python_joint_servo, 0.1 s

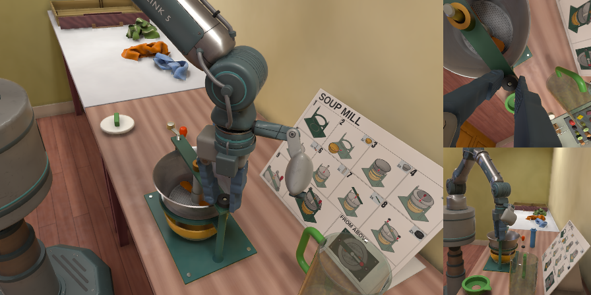R joints 72 49 79 0 48 90, 239 -638 972, 2 -6 -100, 30 -95 6, 27. Torso joints 256. Camera -125 -855 1413, 66 45 -60, 61 -79 8
arm.servo_j([1.257, 0.851, 1.378, 0.008, 0.846, 1.576])
arm.gripper.move(0.027)
torso.move(0.256)

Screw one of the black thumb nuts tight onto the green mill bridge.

arm.servo_j([1.255, 0.853, 1.375, -0.002, 0.848, 1.623])
arm.gripper.move(0.000)
